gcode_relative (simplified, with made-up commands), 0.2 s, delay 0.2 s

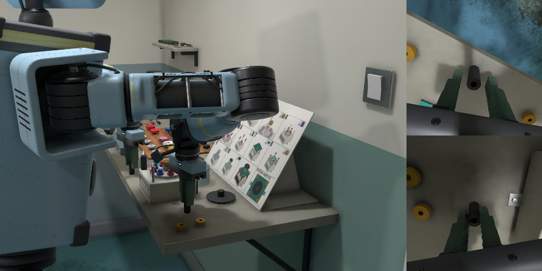R 354 -103 38, 0 0 -100, 0 100 0, 17. L 369 248 38, 1 0 -100, 0 100 0, 35. Base. Camera -271 -1024 529, 57 78 -27, 81 -59 1

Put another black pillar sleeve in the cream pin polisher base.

T1 G91 G1 X0.0 Y0.0 Z0.0 A0.0 B0.0 C0.0 S13.8
T2 G91 G1 X0.0 Y0.0 Z0.0 A0.0 B0.0 C0.0 S13.5
